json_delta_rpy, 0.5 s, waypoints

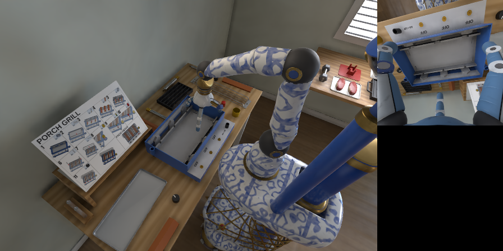R 395 -26 296, 0 -1 -100, 65 76 -1, 142, tips 0 -91 141, 79 45 141, -79 45 141. Base. Camera 114 576 1020, 32 -55 -77, -85 -53 3

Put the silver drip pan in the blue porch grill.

{"arm": {"position": {"x": 28.0, "y": 127.8, "z": -65.0}, "rotation": {"roll": 0.3, "pitch": -0.1, "yaw": -18.1}, "thumb": {"thumb_x": 0.0, "thumb_y": -0.5, "thumb_z": -0.2}, "index": {"index_x": 1.0, "index_y": 0.4, "index_z": -0.5}, "middle": {"middle_x": -1.0, "middle_y": 0.4, "middle_z": -0.5}}, "base": {"forward": -0.1, "left": -0.2, "turn_left": 0.0}}
